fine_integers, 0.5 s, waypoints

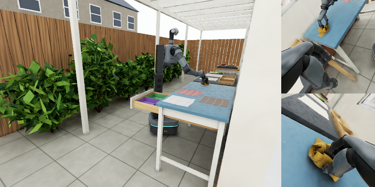R 559 -109 825, 18 12 -98, 82 54 21, 16, tips 16 33 124, 26 69 124, 6 64 125, -13 52 121. L 414 338 944, -1 -1 -100, -43 90 0, 52, tips 17 -13 124, 27 -81 125, 6 -81 124, -16 -81 121. Base. Camera -472 -2201 1297, 4 96 -29, 100 -4 1
55914,-10880,82492,14387,26675,2944,1636,1642,3330,12374,2551,6877,12425,560,6355,12483,-1299,5178,12130,41446,33835,94406,6937,-30474,60,5188,1672,-1272,12356,2666,-8101,12455,560,-8119,12439,-1564,-8102,12085,0,0,0

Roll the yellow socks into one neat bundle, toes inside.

60370,-7867,87184,14266,28394,-1007,1054,1659,4058,12344,2558,6959,12469,560,6334,12412,-1318,4786,12117,41597,33828,94355,6933,-30457,53,5211,1683,-1282,12353,2640,-8123,12455,560,-8131,12438,-1575,-8119,12088,-2,0,1
